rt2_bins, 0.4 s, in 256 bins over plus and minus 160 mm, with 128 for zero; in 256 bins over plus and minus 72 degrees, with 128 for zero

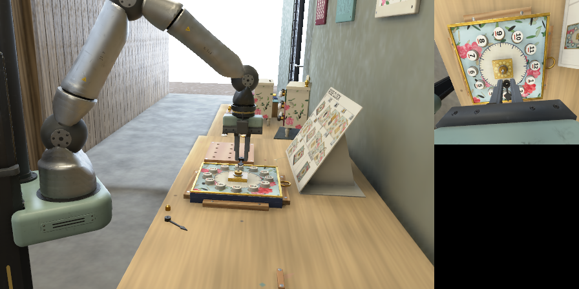R 492 -168 107, 0 0 -100, 80 -59 0, 15. Base. Camera -126 -1064 453, 49 83 -28, 86 -51 3

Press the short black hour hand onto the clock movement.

0 130 139 122 128 128 129 255 128 128 128
